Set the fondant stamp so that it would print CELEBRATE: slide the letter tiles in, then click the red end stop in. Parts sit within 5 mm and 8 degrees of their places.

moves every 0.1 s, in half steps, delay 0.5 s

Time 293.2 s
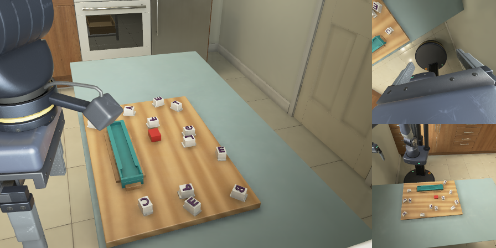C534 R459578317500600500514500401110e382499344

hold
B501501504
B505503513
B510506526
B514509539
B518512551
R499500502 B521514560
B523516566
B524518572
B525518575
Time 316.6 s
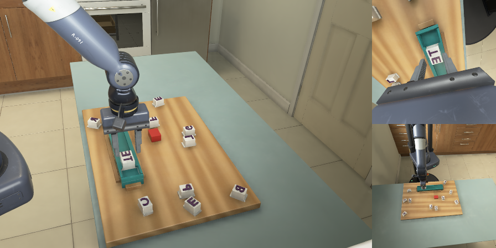C534 R464637420500600500405500469044e419508405

R485500606502516501500
R486500604502516501500
R486502604502516501500
R488504598500516500500
R488506590500514500500
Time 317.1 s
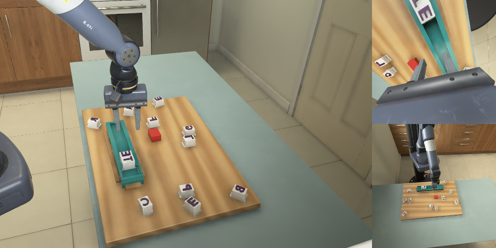C534 R461636448500600500401500484044e418512419

R491506570502512499500
R494504544502508499500
R497502520
R498500506
R500498500
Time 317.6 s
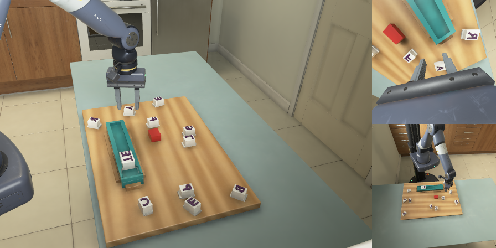C534 R457637476500600499400500499044e418519434

hold
hold
hold
hold
hold
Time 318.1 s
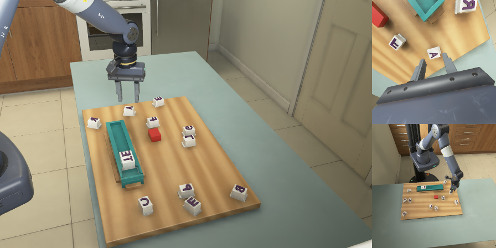C534 R456638485501600500400501504044e417521437

R499498496
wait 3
R499506498499500502500
R499516496
R501530496
R499538496502502501500
R499534498
R501522498500500500478
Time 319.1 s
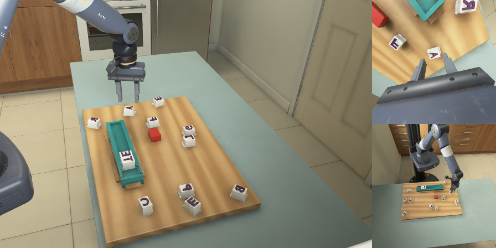C534 R456638485501600500400501504044e418521437

R501508498
hold
hold
hold
hold
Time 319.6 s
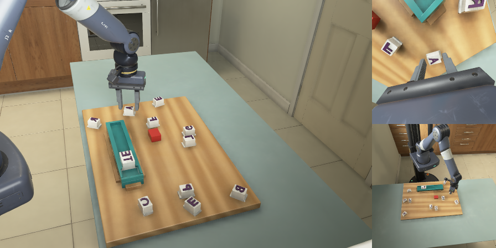C534 R456647485500600500400500505044e420525440

hold
hold
R500496500
R500476500
R499452496500498500500
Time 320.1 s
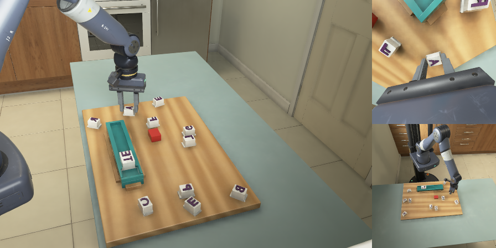C534 R456647485500600500400500505031e421525441

R499440487500490500500
R501442480500478500500
R506458464500456500500
R509478446500436500500
R510490434500420500500
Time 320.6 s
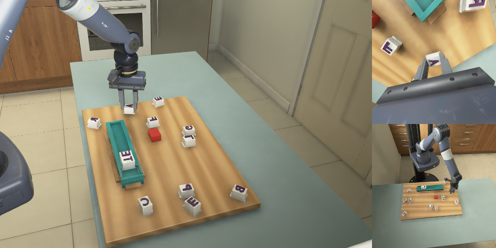C534 R456642485500600500400500504031e419523438

R509496430500412500500
R509498428498410499500
R509498428498410499500
R509500428500410500500
R510500426500408500500
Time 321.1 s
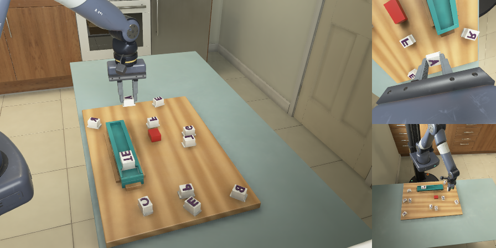C534 R458633473500600501410500457031e416515429

R511498428498408499500
R509498428498408499500
R509500428500410500500
R509500428500408500500
R511498428498410499500
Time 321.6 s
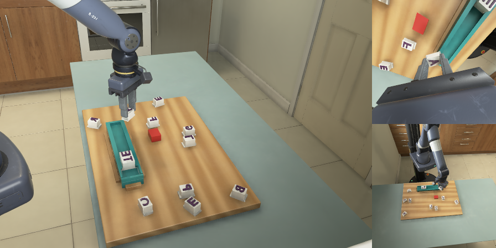C534 R460633454500600501474500403031e417511419

R511498428498410499500
R509500428500408500500
R509500428501408498500
R509500428499408498500
R511502428498408499500
